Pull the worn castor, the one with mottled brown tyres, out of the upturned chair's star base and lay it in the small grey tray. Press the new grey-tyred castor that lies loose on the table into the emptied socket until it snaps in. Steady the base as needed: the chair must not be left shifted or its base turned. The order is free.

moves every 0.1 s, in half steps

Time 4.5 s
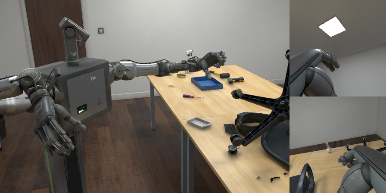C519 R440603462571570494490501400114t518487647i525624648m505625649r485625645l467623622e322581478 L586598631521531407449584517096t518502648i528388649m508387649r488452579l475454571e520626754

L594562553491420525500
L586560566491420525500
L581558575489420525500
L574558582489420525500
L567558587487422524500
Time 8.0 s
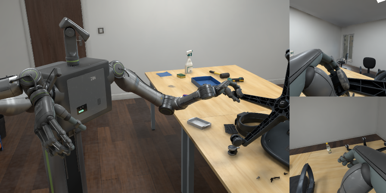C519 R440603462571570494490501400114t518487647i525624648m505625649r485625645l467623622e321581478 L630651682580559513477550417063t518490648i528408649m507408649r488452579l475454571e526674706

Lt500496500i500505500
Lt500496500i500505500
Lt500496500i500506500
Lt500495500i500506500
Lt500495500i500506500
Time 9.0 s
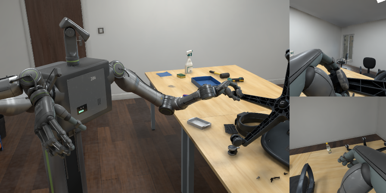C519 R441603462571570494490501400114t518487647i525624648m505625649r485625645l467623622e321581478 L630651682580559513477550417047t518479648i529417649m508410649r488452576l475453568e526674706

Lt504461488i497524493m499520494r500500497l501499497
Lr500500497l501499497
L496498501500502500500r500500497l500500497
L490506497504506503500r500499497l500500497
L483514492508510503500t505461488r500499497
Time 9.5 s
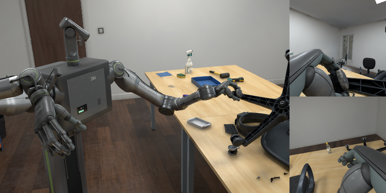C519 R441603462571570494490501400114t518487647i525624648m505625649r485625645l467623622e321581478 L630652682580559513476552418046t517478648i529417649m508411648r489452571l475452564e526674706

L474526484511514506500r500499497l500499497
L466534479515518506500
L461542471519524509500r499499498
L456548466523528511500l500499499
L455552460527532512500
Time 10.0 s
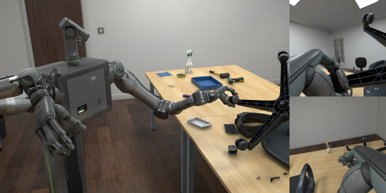C519 R440603462571570494490501400114t518487647i525624648m505625649r485625645l467623622e321581478 L623660676579561510462561430046t518478648i529417649m508411648r488451568l474451561e518681709

L454556454529534512500r500498499
L454556448531536512500
L457556444531536512500
L461552440530534514500
L464550439528534514500
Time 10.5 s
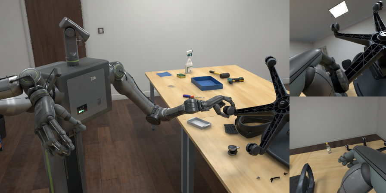C519 R440603462571570494490501400114t518487647i525624648m505625649r485625645l467623622e321581478 L615672665575565506443570457046t518478648i529417649m508411649r488449567l474451561e506691709

L468548435528534514500
L472544434528536514500
L475542430530536514500
L479540429530536514500
L483536427530536514500
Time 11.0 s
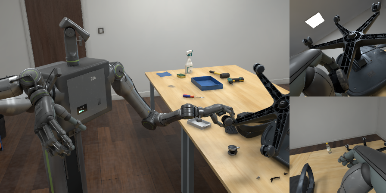C519 R441603462571570494490501400114t518487647i525624648m505625649r485625645l467623622e322581478 L610681652571570504431571486046t518478648i529417649m508410649r488449567l474451561e499697704

L488534426530534514500
L492530422528534514500
L496526421528534514500t506462489i496525492
L500524419530536514500
L505520418530536514500
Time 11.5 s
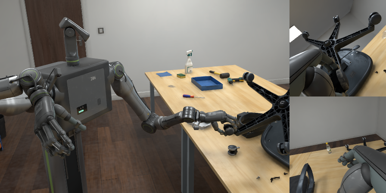C519 R440603462571570494490501400114t518487647i525624648m505625649r485625645l467623622e321581478 L609688634566575505426564522046t519478648i528417649m507411648r488449567l474451561e499699696

L509516416530536516500
L511512419530534516500
L514508423528532514500
L516504427526530514500
L517502436522526513500
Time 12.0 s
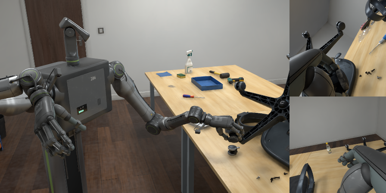C519 R440603462571570494490501400114t518487647i525624648m505625649r485625645l467623622e321581478 L611691618561579507430550551046t519478648i527417649m507411648r488449567l474451561e506697685

L515498446519522511500t503461488
L512498457515518510500
L508496467511514508500
L505496480
L501496490503504504500
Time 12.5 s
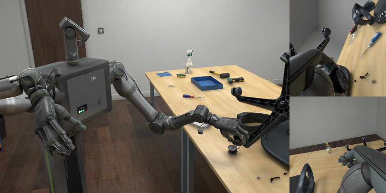C519 R441603462571570494490501400114t518487647i525624648m505625649r485625645l467623622e321580478 L614691610559580508435542563046t518478648i527417649m507411648r488449567l474451561e511693679

hold
hold
L490486499
L453430486
L409362470
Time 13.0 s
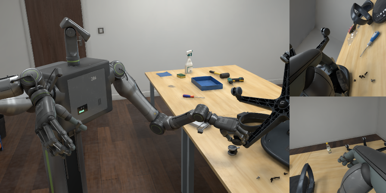C519 R442603462571570494490501400114t518487647i525624648m505625649r485625645l467623622e321580478 L613690611558581509434540564046t516478648i527417650m507411648r488449567l474451561e512693679

L386326459t505460488i498523493
L407364470
R486500498 L457442488
R500500502 L494486499
hold
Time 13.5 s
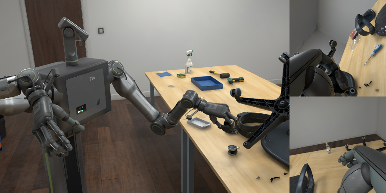C519 R440603461571570494490501400114t518487647i525624648m505625649r485625645l467623622e321580479 L598669605558581508434541564046t518478648i527417650m507412648r488449567l474451561e514690670

R501498506 L503498504t503461488i498523493
R497498504
R492498501 L496494501
hold
R494498501
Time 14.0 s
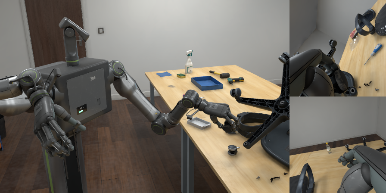C519 R440603461571570494490501400114t518487647i525624648m505625649r485625645l467623622e321581478 L599668605558581508434541564046t516478648i528417650m508411649r488449567l474451561e515690670

hold
hold
hold
hold
L497496504
L497494506
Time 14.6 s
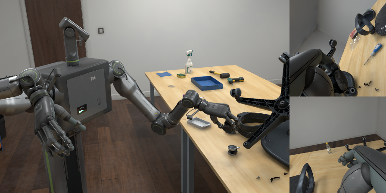C519 R440603462571570494490501400114t518487647i525624648m505625649r485625645l467623622e321580478 L599669605558581508434541564046t516478648i528417650m508411649r488449567l474451561e515690670

hold
hold
hold
hold
L492504533508494501500
L482510564514488504500
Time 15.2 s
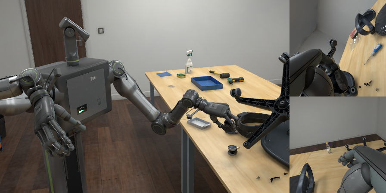C519 R440603462571570494490501400114t518487647i525624648m505625649r485625645l467623622e321581478 L598668606558581509434540563046t516478648i528417650m508411649r488449567l474451561e515690671

L475518600519484507500
L472520619521484507500
L473522632521484507500
L476522636521484507500
L478522636519484509500t506461488
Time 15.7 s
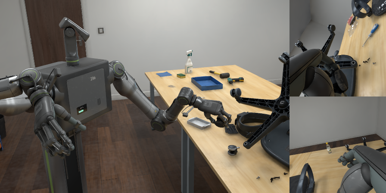C519 R440603462571570494490501400114t518487647i525624648m505625649r485625645l467623622e321581478 L593672630553581526426529561045t516478648i528417650m508411649r488449567l474451561e514691687

L480522637519484509500
L482524639517486506500
L482524639517486506500
L484524639515486506500
L484524637515488506500
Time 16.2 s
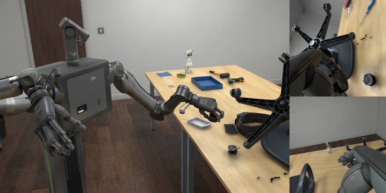C519 R440603462571570494490501400114t518487647i525624648m505625649r485625645l467623622e321581478 L590678659546579541419518556046t517478648i528417650m508412649r488449567l474451561e512684715

L486526637515488506500
L486526637516488504500
L486528637516488504500
L486530637515488506500
L488530636515488506500
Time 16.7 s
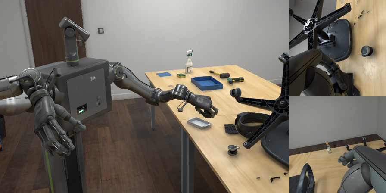C519 R440603462571570494490501400114t518487647i525624648m505625649r485625645l467623622e321581478 L587684688539575553414509550046t517478648i528417650m508412649r488449567l474451561e505670744

L488532636515488506500
L488532636516488504500
L488534636516488504500
L491536634516486504500
L491538634515486506500
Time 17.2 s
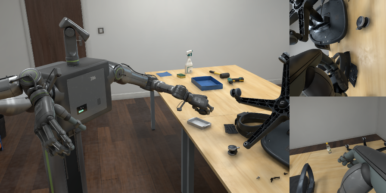C519 R440603462571570494490501400114t518487647i525624648m505625649r485625645l467623622e322581478 L586691717532570565410501543046t517478648i528417650m508412649r488449567l474451561e496651764

L493542632517486506500
L493546632517486506500
L493550630520486505500
L493554628520486505500
L496562625522486505500
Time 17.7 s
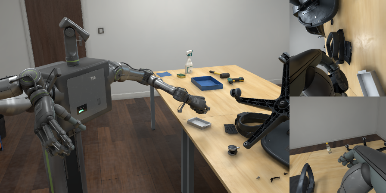C519 R440603462571570494490501400114t518487647i525624648m505625649r485625645l467623622e322581478 L585701745522562576406492533046t517478648i528417650m508412649r488449567l474451561e489644771

L497570619519484507500
L498578607516488504500
L500584591
L500582564504498501500
L501572540
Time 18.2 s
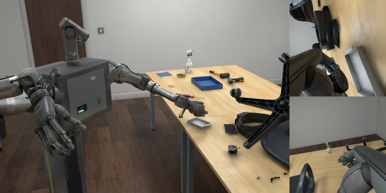C519 R440603462571570494490501400114t518487647i525624648m505625649r485625645l467623622e322582478 L585717767513554583404487524046t517478648i528417650m508412649r488449567l474451561e483654769

L502548518
hold
L500506500t504461489
hold
hold
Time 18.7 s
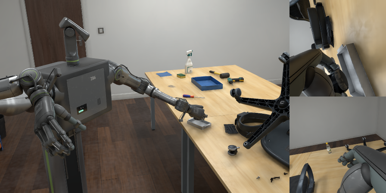C519 R440603462571570494490501400114t518487647i525624648m505625649r485625645l467623622e322581478 L585723769514554583404487525046t517478648i528417650m508412649r488449567l474451561e482659767

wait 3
L498496498
hold
L498496498
hold
hold
L496516499
L496534499
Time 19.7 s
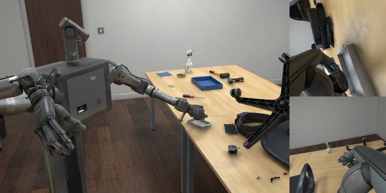C519 R440603462571570494490501400114t518487647i525624648m505625649r485625645l467623622e322581478 L585723769514554583404487525046t517478648i528417650m508412649r488449567l474451561e482659767

L496546499
L498540502
L498526502
hold
hold
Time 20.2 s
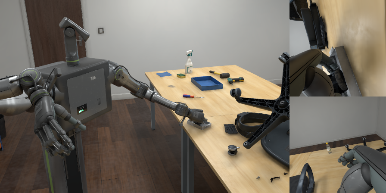C519 R440603462571570494490501400114t518487647i525624648m505625649r485625645l467623622e322582478 L585731769514554583404487525046t517478648i528417650m508412649r488449567l474451561e480666763

hold
Lt503470493i498518496m499514496
L498496500t501490499i500506499m500505499
Lt500501500i500500499m500499500
Li500499500
L498496500m500498500
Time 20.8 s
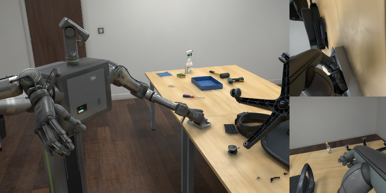C519 R440603462571570494490501400114t518487647i525624648m505625649r485625645l467623622e322581478 L585731769514554583404487525049t517480648i528415650m508411648r488449567l474451561e480666763

Lt500500499i499500500
Lt500503499i499498499m500496500
Lt500506500i500493499m500493500r500501502l500501502
Lt501508500i500487499m500491500r500504504l500501504
Lt501507501i500486500m500490501r500502507l501503505
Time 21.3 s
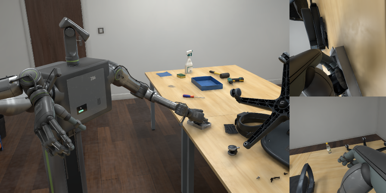C519 R440603462571570494490501400114t518487647i525624648m505625649r485625645l467623622e322581478 L585731769514554583404487525063t517486647i528406649m508403649r488451569l474452563e480666763

Lt501507501i500489500m500489501r500501504l501502506
Lt500508500i501491500m500489500r500500503l500500504
Lt500507500m500492500r500500502l500499503
Lm500497500r500500502l501500502
Lr500500502l501500502
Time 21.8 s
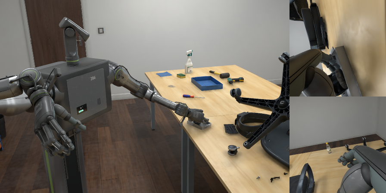C519 R440603462571570494490501400114t518487647i525624648m505625649r485625645l467623622e322582478 L585731769514554583404487525088t518497648i529392649m508389649r488452575l474453569e480666763

Li500499500m500502500r500500502
Lm500502500r500500503l500500501
hold
L498496500
L498494500
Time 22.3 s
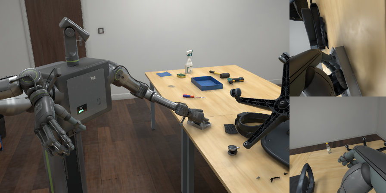C519 R440603462571570494490501400114t518487647i525624648m505625649r485625645l467623622e322582478 L585731769514554583404487525088t518497648i529392649m508391649r488452579l474453571e480666763

L498492500
L499478496
L500464488
L506446469
L509436445
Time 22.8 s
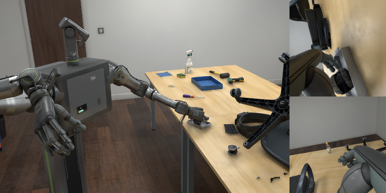C519 R440603462571570493490501400114t518487647i525624648m505625649r485625645l467623622e322582478 L585726767514554583404487525088t518497648i529392649m508391649r488452579l474453571e481663765

L517432417500506500500
L522438396498514500500
L526448382496524499500
L524456376496532499500
L525464372494536499500
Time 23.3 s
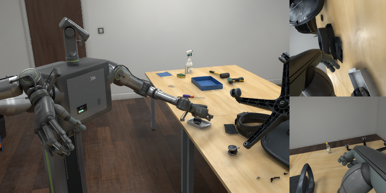C519 R440603462571570494490501400114t518487647i525624648m505625649r485625645l467623622e322582478 L590715748521555580407488533088t518497648i529392649m508391649r488452579l474453571e487663762

L525472372494536499500
L529478371494536499500
L529482371494534499500
L529486371494534497500
L529490371494534497500
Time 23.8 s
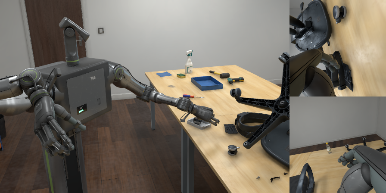C519 R440603462571570494490501400114t518487647i525624648m505625649r485625645l467623622e322581478 L597710718543558569419490558088t518497648i529392649m508391649r488452579l474453571e491671754

L529494371494534497500
L529496371494534499500
L531500371494536499500
L531502371494538499500
L531506373494538499500
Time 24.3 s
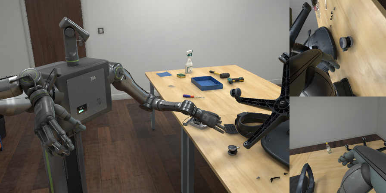C519 R440603462571570494490501400114t518487647i525624648m505625649r485625645l467623622e322581478 L603710690559560555436492577088t518497648i529392649m508391649r488452579l474453571e495682739

L529510373492540499500
L528516381492542499500
L527520389492546499500
L522524408492546499500
L517526430492546499500
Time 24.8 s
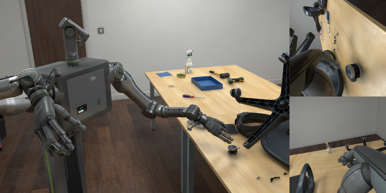C519 R440603462571570494490501400114t518487647i525624648m505625649r485625645l467623622e321581478 L610713664572561532462496593088t518497648i529392649m508391649r488452579l474453571e499688725

L510526457492540499500
L505522478492534499500
L503514494494522499500
hold
hold
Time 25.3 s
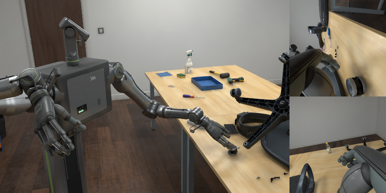C519 R440603462571570494490501400114t518487647i525624648m505625649r485625645l467623622e321581478 L611717657577562514483500598088t518497648i529392649m508391649r488452579l474453571e500687726

hold
hold
hold
hold
L497500504
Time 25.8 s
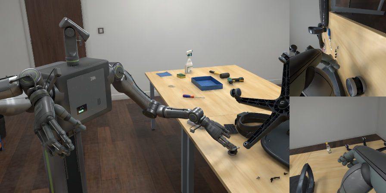C519 R440603462571570494490501400114t518487647i525624648m505625649r485625645l467623622e321581478 L612718657577562513483500599088t518497648i529392649m508391649r488452579l474453571e500687726

hold
L497500504
hold
hold
hold
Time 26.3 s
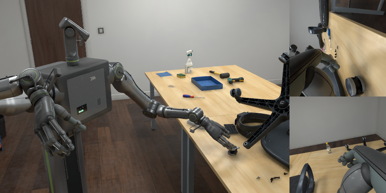C519 R440603462571570494490501400114t518487647i525624648m505625649r485625645l467623622e321581478 L611718658577562513483500599088t518497648i529392649m508391649r488452579l474453571e500687726

hold
hold
hold
hold
hold
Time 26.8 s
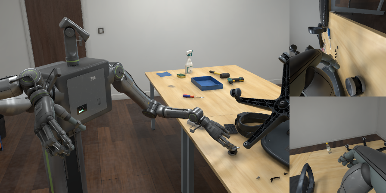C519 R440603462571570494490501400114t518487647i525624648m505625649r485625645l467623622e321581478 L611718658577562513483500599088t518497648i529392649m508391649r488452579l474453571e500687727

hold
hold
hold
hold
hold
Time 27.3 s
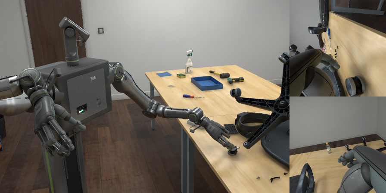C519 R440603462571570494490501400114t518487647i525624648m505625649r485625645l467623622e321581478 L611718658577562513483500599088t518497648i529392649m508391649r488452579l474453571e500687726

hold
hold
hold
hold
hold
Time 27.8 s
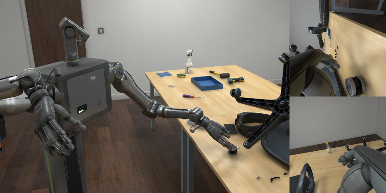C519 R440603462571570494490501400114t518487647i525624648m505625649r485625645l467623622e321581478 L611718658577562513483500599088t518497648i529392649m508391649r488452579l474453571e500687726

hold
hold
hold
hold
hold
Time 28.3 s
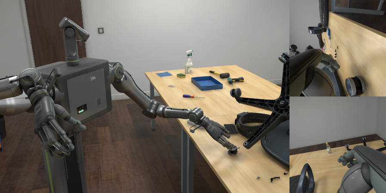C519 R440603462571570494490501400114t518487647i525624648m505625649r485625645l467623622e321581478 L611718658577562513483500599088t518497648i529392649m508391649r488452579l474453571e500687726

hold
hold
hold
hold
hold
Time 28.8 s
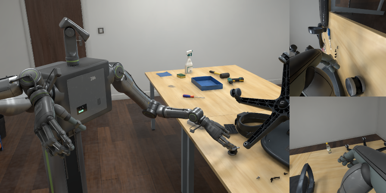C519 R440603462571570494490501400114t518487647i525624648m505625649r485625645l467623622e321581478 L611718658577562513483500599088t518497648i529392649m508391649r488452579l474453571e500687726

hold
L514518504t500497500i500503500m500503500
L527540508t500495500i500506500m500505500
L537558509t500495500m500505500
L535564507t500495500i500506500m500505500
